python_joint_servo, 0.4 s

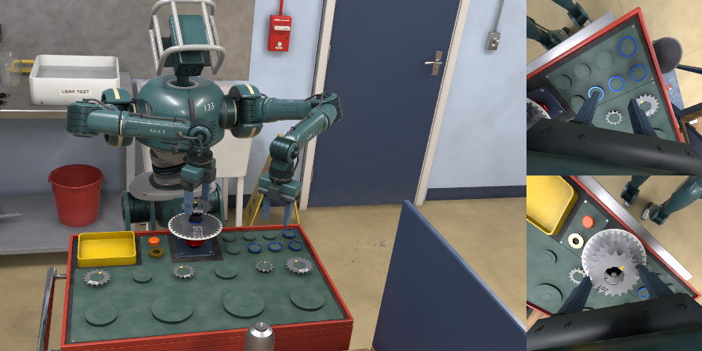R joints 112 24 -99 97 109 -88 26, 440 -62 1104, 0 -1 -100, -70 71 -1, 82. L joints 111 31 -110 88 108 -83 4, 505 150 1067, 1 0 -100, 75 66 1, 51. Torso joints 438. Base. Camera 1816 -495 1898, -82 37 -43, 37 92 9
right.servo_j([1.951, 0.422, -1.736, 1.689, 1.908, -1.534, 0.455])
right.gripper.move(0.082)
left.servo_j([1.942, 0.550, -1.914, 1.542, 1.886, -1.442, 0.073])
left.gripper.move(0.051)
torso.move(0.438)
base.move(0.000, 0.000, 0.000)

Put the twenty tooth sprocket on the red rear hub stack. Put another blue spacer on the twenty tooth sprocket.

right.servo_j([1.920, 0.428, -1.756, 1.709, 1.877, -1.498, 0.467])
right.gripper.move(0.074)
left.servo_j([1.863, 0.555, -1.973, 1.561, 1.818, -1.335, 0.080])
